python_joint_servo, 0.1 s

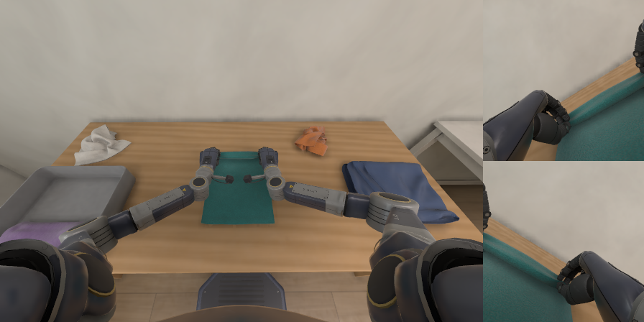R joints 40 53 -113 86 -35 -54 112, 600 -92 833, 62 10 -78, 78 -2 62, 0, tips 16 43 122, 21 59 126, 4 56 125, -13 52 122, -28 54 109. L joints 49 44 -107 87 -40 -45 100, 597 112 833, 62 -10 -78, -78 -2 -62, 0, tips 16 -42 122, 21 -56 125, 4 -57 125, -13 -55 121, -28 -56 109. Torso joints 571. Base. Head 0 52. Camera 109 0 1426, 62 0 -79, 0 -100 0
right.servo_j([0.698, 0.932, -1.976, 1.495, -0.618, -0.945, 1.950])
right.gripper.move(0.000)
right.move_thumb(0.016, 0.043, 0.122)
right.move_index(0.021, 0.059, 0.126)
right.move_middle(0.004, 0.056, 0.125)
right.move_ring(-0.013, 0.052, 0.122)
right.move_little(-0.028, 0.054, 0.109)
left.servo_j([0.863, 0.770, -1.865, 1.524, -0.698, -0.790, 1.752])
left.gripper.move(0.000)
left.move_thumb(0.016, -0.042, 0.122)
left.move_index(0.021, -0.056, 0.125)
left.move_middle(0.004, -0.057, 0.125)
left.move_ring(-0.013, -0.055, 0.121)
left.move_little(-0.028, -0.056, 0.109)
torso.move(0.571)
base.move(0.000, 0.000, 0.000)
head.move(-0.002, 0.902)

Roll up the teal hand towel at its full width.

right.servo_j([0.686, 0.992, -1.955, 1.529, -0.425, -0.922, 1.845])
right.gripper.move(0.007)
right.move_thumb(0.015, 0.034, 0.124)
right.move_middle(0.004, 0.059, 0.125)
right.move_ring(-0.013, 0.060, 0.122)
right.move_little(-0.028, 0.060, 0.109)
left.servo_j([0.835, 0.841, -1.847, 1.554, -0.471, -0.802, 1.634])
left.gripper.move(0.009)
left.move_thumb(0.015, -0.034, 0.125)
left.move_index(0.021, -0.059, 0.125)
left.move_middle(0.004, -0.059, 0.125)
left.move_ring(-0.013, -0.060, 0.121)
left.move_little(-0.028, -0.061, 0.109)
head.move(0.000, 0.902)
